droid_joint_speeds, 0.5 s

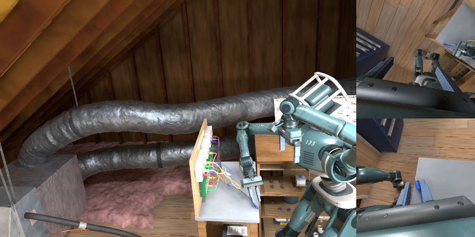R joints 84 42 -106 116 89 -40 -21, 374 -26 48, -1 58 -81, 100 1 0, 25. L joints 160 48 -119 99 -42 110 -132, 331 250 448, 0 0 -100, 0 -100 0, 110. Torso joints 379. Base. Camera 886 1316 1038, -10 -94 -32, -98 14 -11

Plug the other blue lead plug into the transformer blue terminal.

[-0.12, -0.06, -0.01, -0.15, 0.07, 0.02, -0.28, 0.78, 0.00, 0.00, 0.00, 0.00, 0.00, 0.00, 0.00, 0.00, 0.000, 0.000, 0.000, 0.000]
